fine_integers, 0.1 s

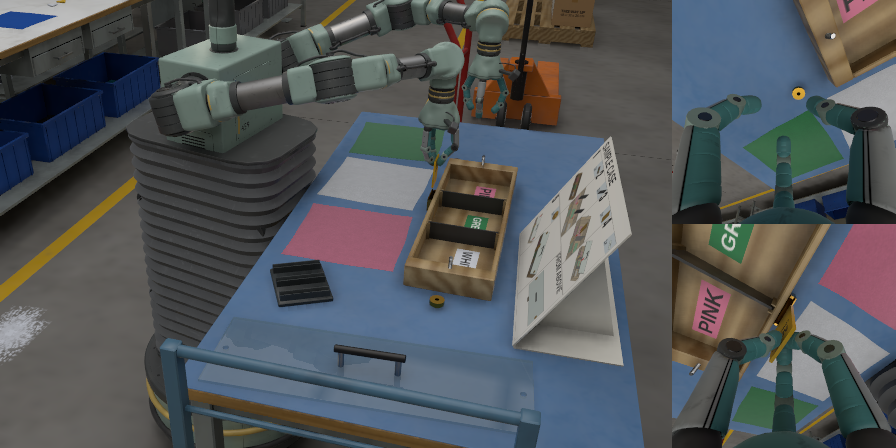R 541 118 129, 0 -1 -100, -98 -17 0, 0, tips 0 -10 147, 6 4 146, -6 4 146. L 562 401 169, 0 0 -100, 13 -99 0, 55, tips 0 35 146, 31 -18 146, -30 -18 146. Base. Camera 1043 -1383 831, -40 78 -49, 89 46 1
54144,11780,12855,24036,-20150,69,12,0,-1002,14663,568,381,14584,-613,400,14552,56223,40109,16901,31332,2094,-15,5472,0,3530,14602,3061,-1797,14641,-3040,-1792,14625,0,0,0

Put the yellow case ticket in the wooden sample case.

54088,11658,12419,24131,-20230,135,1065,0,925,13481,-842,-1302,13284,789,-1190,13257,56228,40100,16907,31331,2095,-15,5484,0,3539,14600,3067,-1811,14635,-3044,-1805,14619,-2,1,3
